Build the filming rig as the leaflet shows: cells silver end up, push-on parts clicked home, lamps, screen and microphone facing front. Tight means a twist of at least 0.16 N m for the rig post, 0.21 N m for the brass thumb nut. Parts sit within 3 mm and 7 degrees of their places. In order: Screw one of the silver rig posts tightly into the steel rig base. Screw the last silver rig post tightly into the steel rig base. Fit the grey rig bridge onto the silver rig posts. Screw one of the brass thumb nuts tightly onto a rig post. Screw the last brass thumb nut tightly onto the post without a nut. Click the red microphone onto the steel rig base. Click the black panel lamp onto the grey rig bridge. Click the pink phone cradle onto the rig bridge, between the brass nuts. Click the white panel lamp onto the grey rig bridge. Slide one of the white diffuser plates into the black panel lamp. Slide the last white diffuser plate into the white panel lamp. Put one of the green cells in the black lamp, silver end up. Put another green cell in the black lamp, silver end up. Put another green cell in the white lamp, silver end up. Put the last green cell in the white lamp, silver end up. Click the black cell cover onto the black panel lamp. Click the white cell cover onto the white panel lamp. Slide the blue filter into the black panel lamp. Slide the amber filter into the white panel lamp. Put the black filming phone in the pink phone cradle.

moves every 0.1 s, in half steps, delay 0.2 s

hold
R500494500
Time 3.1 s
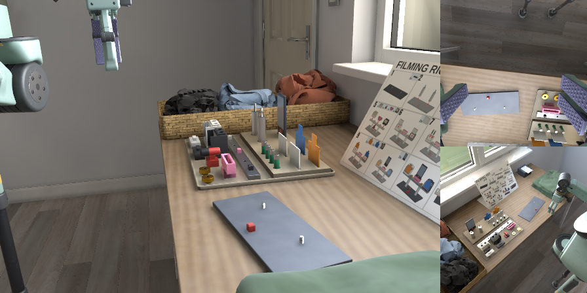C517 R456517430500600500471500596120e389499388

R500484500e500484500
R500474500e500472500
R500474500e499472498
hold
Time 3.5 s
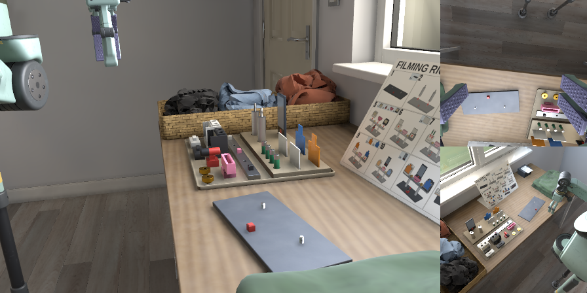C517 R456513430500600500471500596120e389495388

R500498500
hold
hold
hold
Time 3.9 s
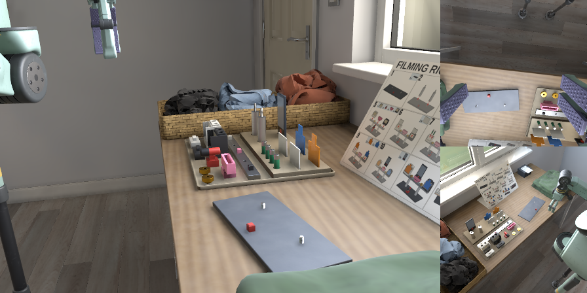C517 R456512430500600500471500596120e389494388

B500500499
B506495491
B514487478
B521481467
B520481468
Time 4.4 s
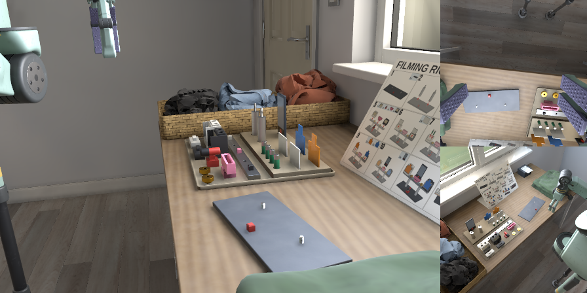C517 R457512428500600500472500596120e390494385

B512489481
hold
hold
hold
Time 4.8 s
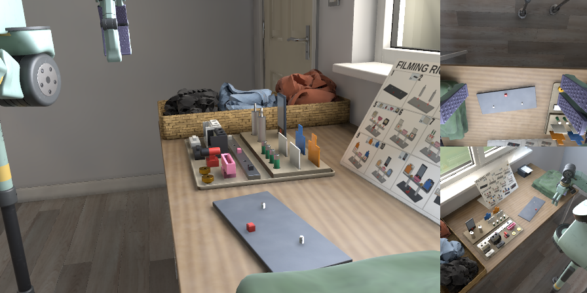C517 R464512414500600501480499598120e392494378

hold
hold
hold
R512506525500500500460
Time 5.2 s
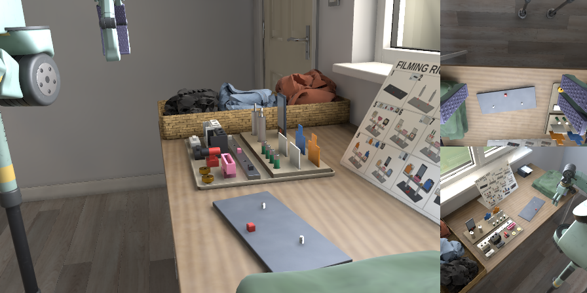C517 R463512415500600500479500598120e392494379

R526514552500500500460
R541522581500500500460e554470509
R549526597500502500460e575466514
R553528607500502500460e595476515
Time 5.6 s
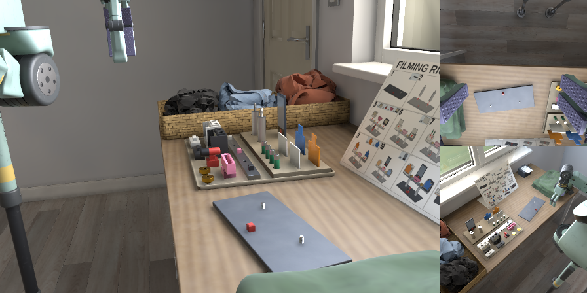C517 R467514422500600500480500598114e399490380

R553528607502500499460e606490517
R553528607502500499460e617500522
R554528608502500499460e623504532
R557530609502502499462e612494544
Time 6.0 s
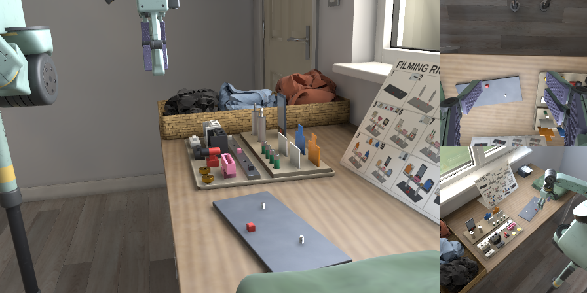C517 R478520445499600499480500598080e421487384

R555530610e600482555
R554528608e600490562
R555528610e610514566
R557530609e603516573
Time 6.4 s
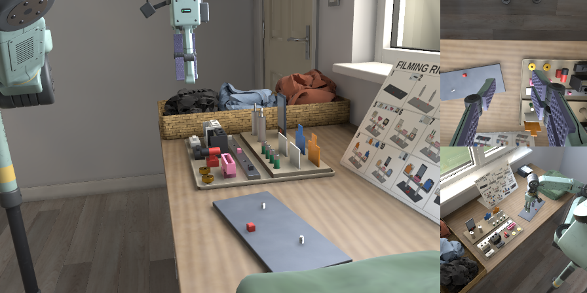C517 R491527471499600499481501598039e445484396

R555532605
R552532605e582514582
R554534608501502497500e586536587
R555536605e575532592
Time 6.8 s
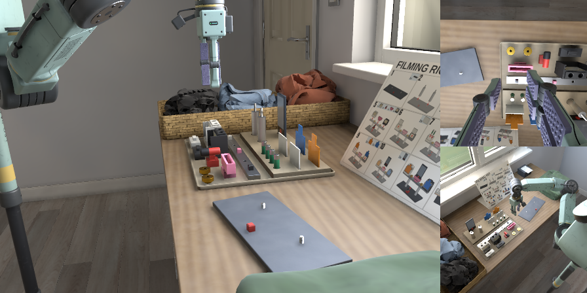C517 R503534494499600499481500598037e466487413

R555534605e561522596
R554534608503502498500
R555536605
R556536607
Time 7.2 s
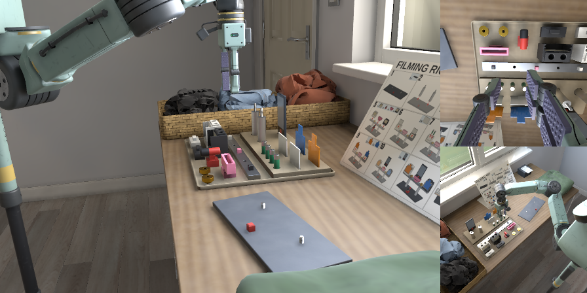C517 R514541517499600499483501598037e480493434

R555536605
R553540602
R549544597
R539546575501502497500
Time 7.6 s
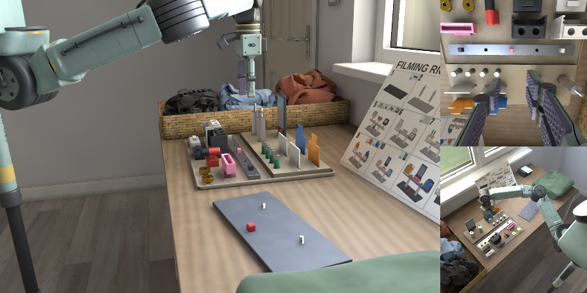C517 R524548537499600500483500599037e487498459

R527542550
R516526523
hold
hold
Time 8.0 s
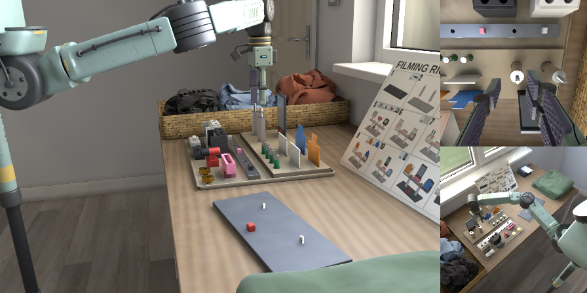C517 R531557551499600499484501599037e488504473

hold
R500516500
R500536500
R499550498
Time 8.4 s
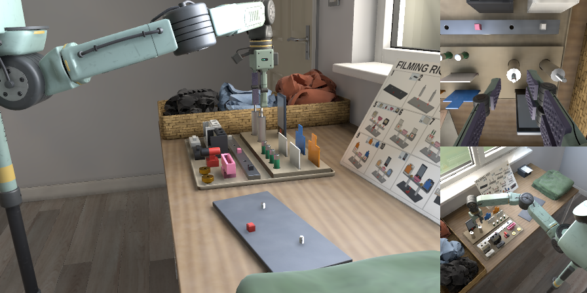C517 R531558551500600500484500599037e488504472

R500552500
R500548500
R500540500
R500524500
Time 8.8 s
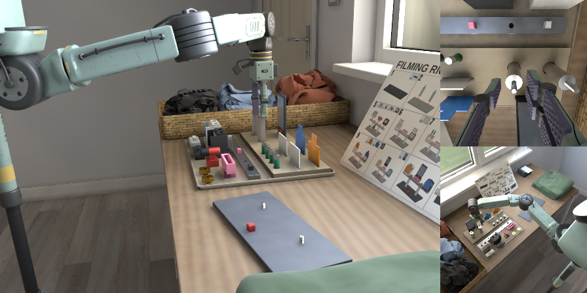C517 R531569551500600500484500599037e489509471

hold
hold
hold
hold
R500498500500500500477
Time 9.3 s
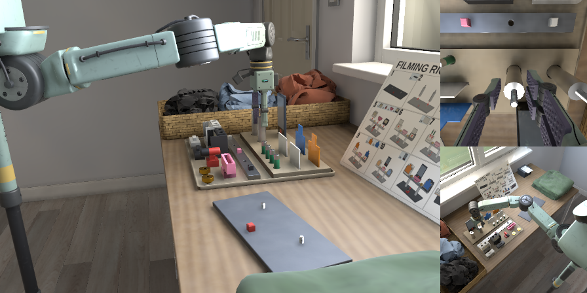C517 R531572551500600500484500599037e490511471

hold
R500500500
hold
hold
hold
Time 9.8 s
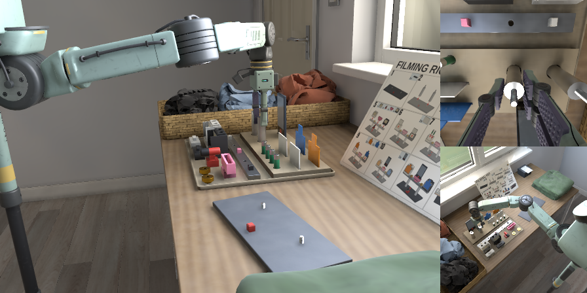C517 R531572551500600500484500599025e490511471

hold
hold
hold
hold
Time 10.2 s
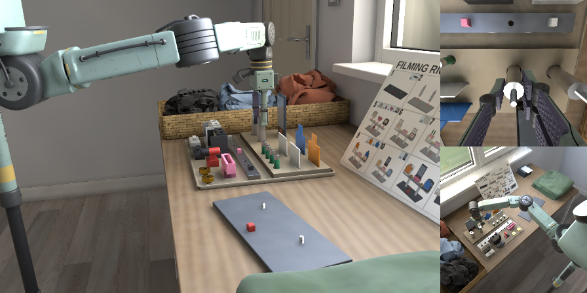C517 R531572551500600500484500599024e490511471

R500492500
R500480500
R500464500
R500452493
R500440464
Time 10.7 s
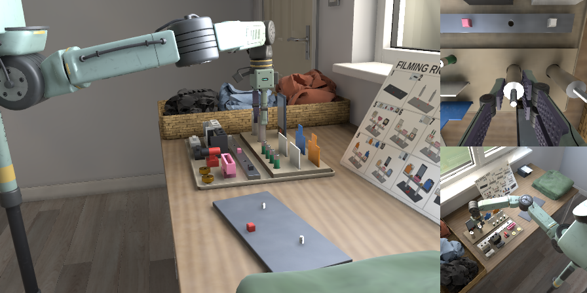C517 R531568551500600500484500599024e489509471

R503428433500502500500
R503428408501506502500
R503436394501506502500
R503462384498506501500
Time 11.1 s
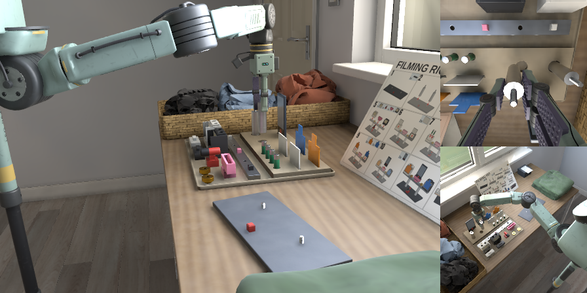C517 R532556542501600500485500599024e488501460

R505486376498506501500
R503502372498506501500
R503510370498506501500
R504512374499506503500
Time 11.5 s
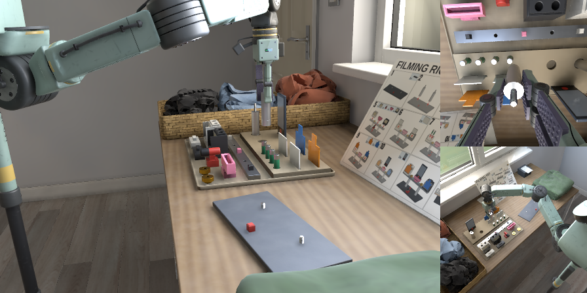C517 R532549516501600500489500599024e483498437

R504512374501506502500e457502408
R503512370500506500500
R503510372498506501500
R503512377498506501500
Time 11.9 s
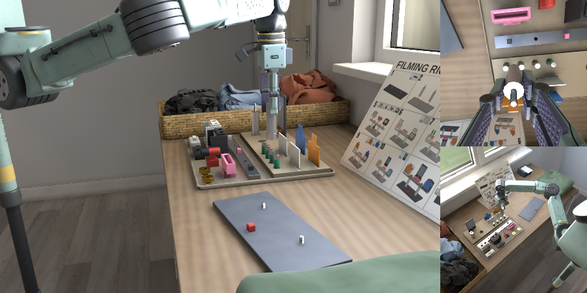C517 R533552489500600501494499600024e474499417

R503512377498506501500
R503512372500506500500
R504512371500506500500
R505512376500506500500
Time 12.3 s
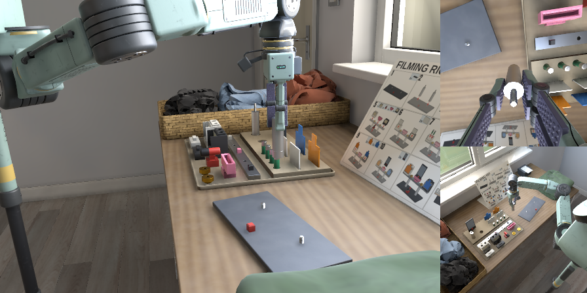C517 R534554461500600500498500600024e463502402

R505512376498506501500
R503512372497506499500
R504514374497508499500
R504518378500506500500
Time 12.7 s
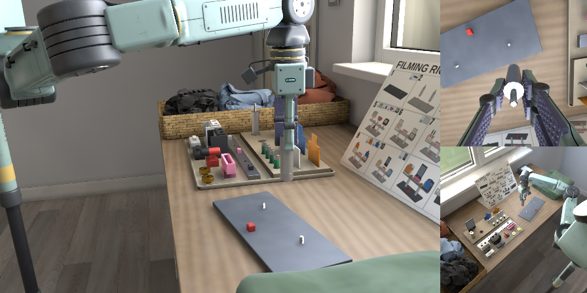C517 R535557434500600501503499600024e453505392

R503524384500506500500
R501534410
R501538444
R502524474497502499500
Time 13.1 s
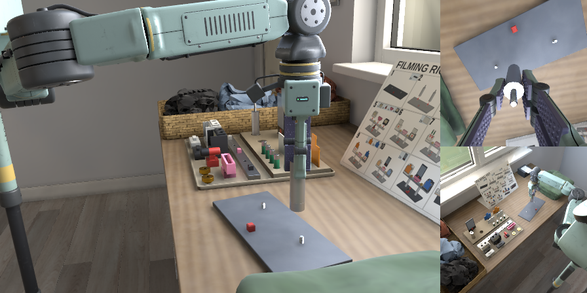C517 R535562408500600501507499600024e447509387

hold
hold
hold
hold
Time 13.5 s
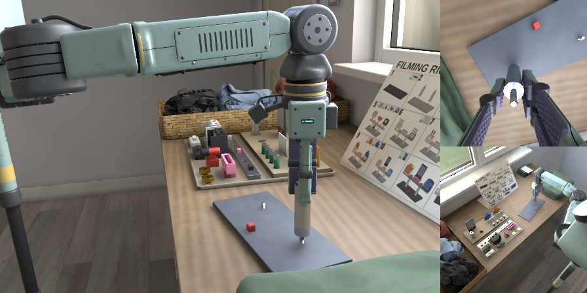C517 R536566403500600500508500600024e447510387

R498502501
R498506501
R499508498
R500508500
R500508500
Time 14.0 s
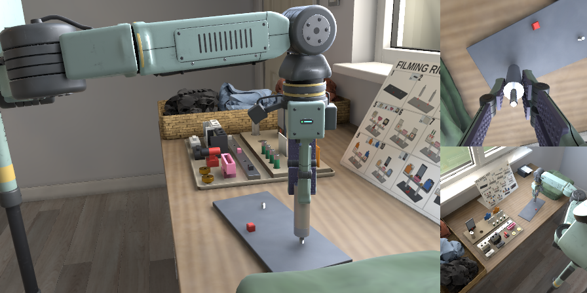C517 R535567404500600500508500600024e447511387

R500508500
R500508500
R500508500
hold
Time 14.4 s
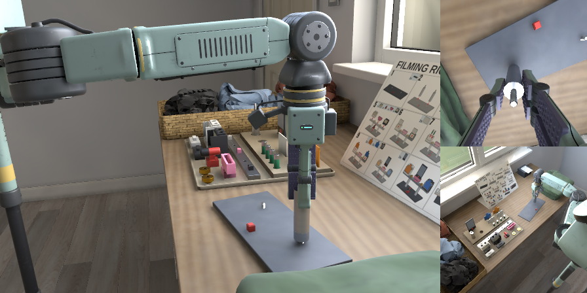C517 R535569403500600500508500600024e447512386

hold
R500504500500516500500
R500504500500536500500
R500504500500566500500
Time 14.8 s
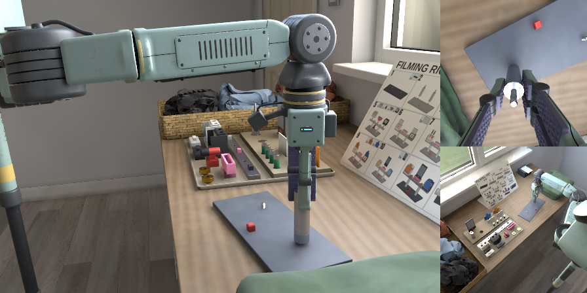C517 R535569403500600500513500599024e447512387

R500504500500590500500
R500504500502602499500
R500504500502606499500
R501504502500606500500
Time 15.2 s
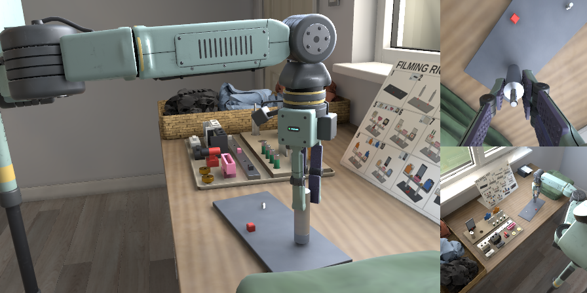C517 R535569403500600500573500568024e446511387

R501504502500606500500
R501504502500604500500
R501504502500606500500
R501504502500606500500
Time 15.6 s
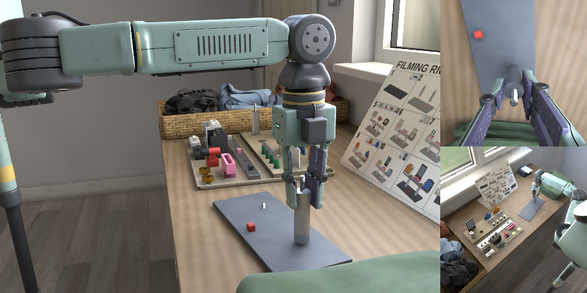C517 R535569403500600500600500507024e446508387

R504504502500604500500
R504504502500604500500
R504504502500606500500e502482506
R504504502500606500500
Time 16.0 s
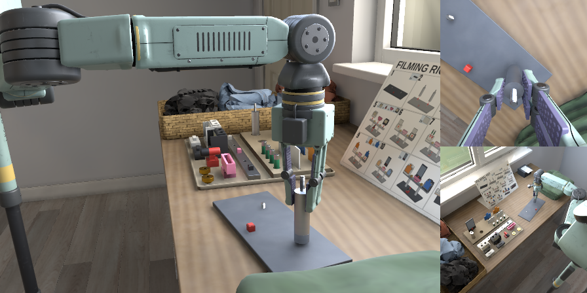C517 R535569403500600500576500435024e446506387

R503504501500606500500
R504504499502604499500
R504504499500604500500
R504504499500604500500
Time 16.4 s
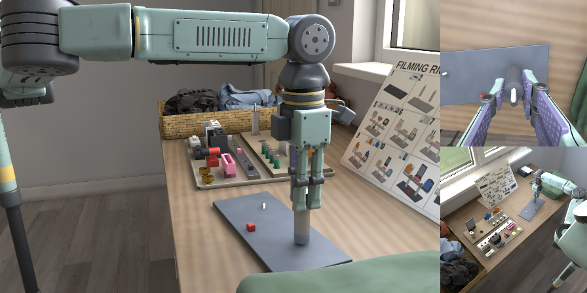C517 R535569403500600500508500400024e446502389

R504504499499604498500
R504504499499604498500
R503504498499606498500
R503504498500606500500
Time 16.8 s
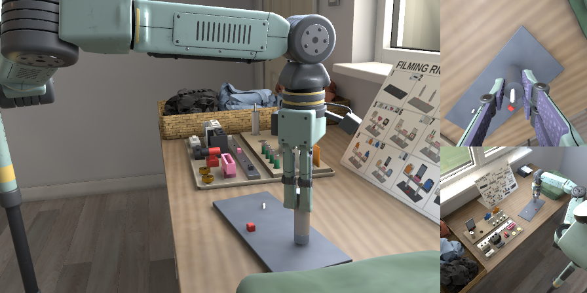C517 R535569404500600500437500422024e446499390

R503504498500604500500
R503504498500606500500e501492504
R503504498498606501500e500502500
R501504497498604501500
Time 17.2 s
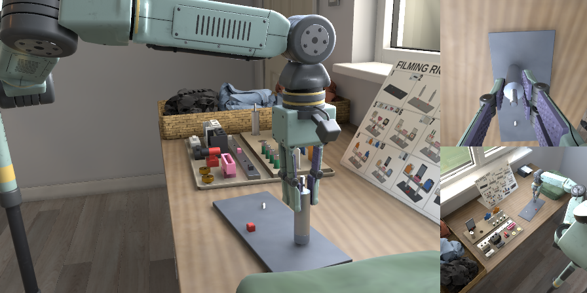C517 R535569404500600501400500497024e447495391

R501504497498608501500
R501504497498606501500
R501504497498598501500
R501504497500562500500
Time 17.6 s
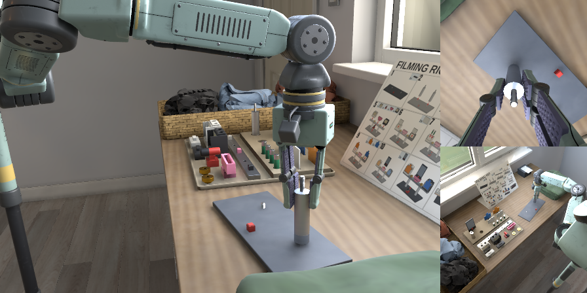C517 R535570404500600500427500568024e447493392

R499504498500524500500
hold
hold
R500500500
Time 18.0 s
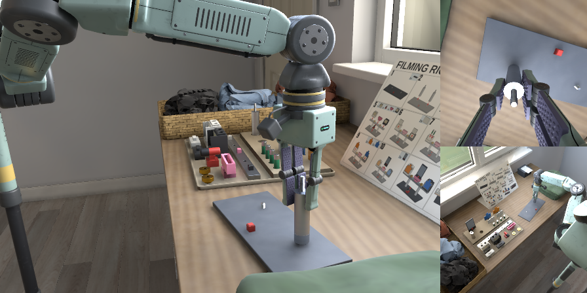C517 R535570404500600500441500581024e447491393

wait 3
R500502500500478500510
R499504498500452500509
R499504498500424500500
R500502500500402500500
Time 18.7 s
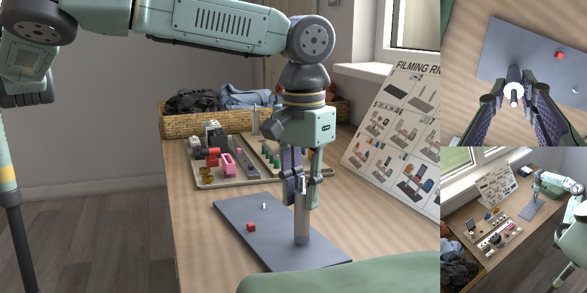C517 R535570403500600500428500569028e447492393

R500500500500392500500
R500500500500390500500
R500500500500388500500
R500500500499392498500
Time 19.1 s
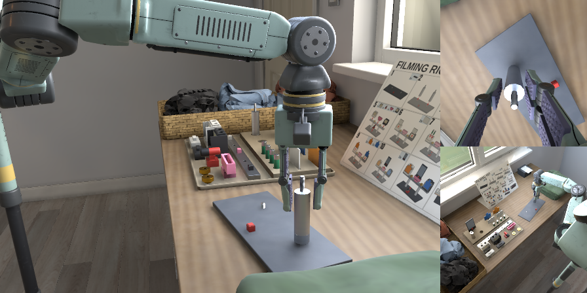C517 R535570403500600500400500500033e447496391

R500500500499392498500
R501500502500392500500
R500502500500390500500
R500500500500392500500
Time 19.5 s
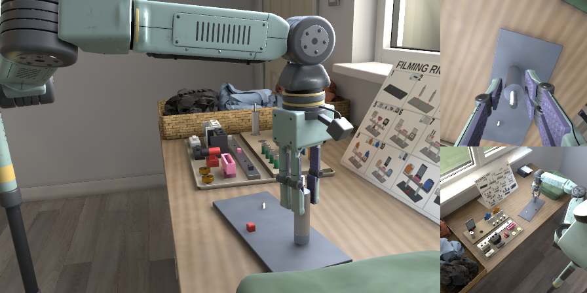C517 R535570403500600500432500427033e446500389

R500500500500390500500
R500500500500392500500
R500500500500390500500
R500500500500390500500
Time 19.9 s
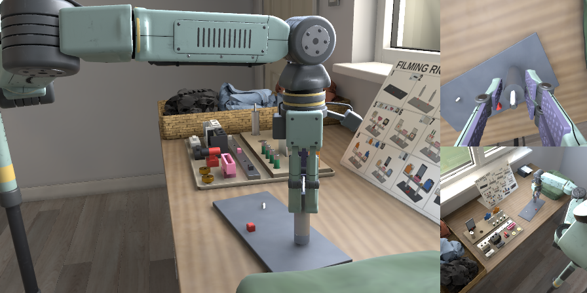C517 R535570403500600500505500400033e446504388

R500500500500390500500
R500500500500390500500
R500500500500390500500
R500500500500390500500
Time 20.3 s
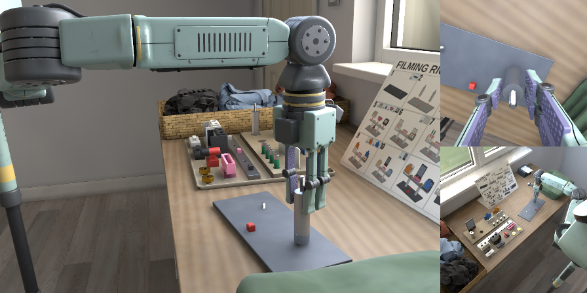C517 R535570404500600500577500436033e446507387

R500500500500392500500
R500500500500390500500
R500500500500388500500
R500500500500392500500
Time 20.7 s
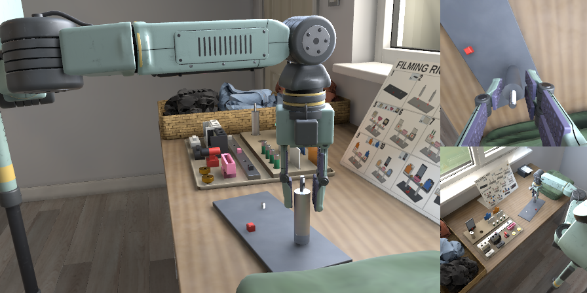C517 R535570403500600500597500523033e446510387

R500500500500392500500
R500500500500388500500
R500500500500388500500
R500500500500400500500
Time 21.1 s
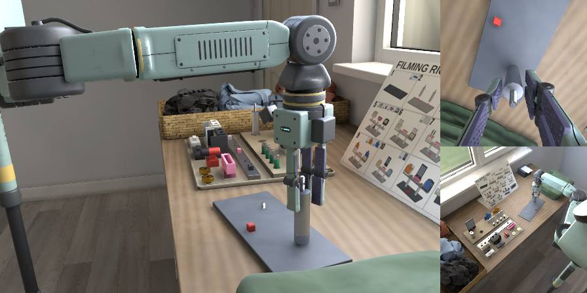C517 R535570404500600500558500581033e446512386

R500500500500438500500
R500500500500476500500
hold
hold
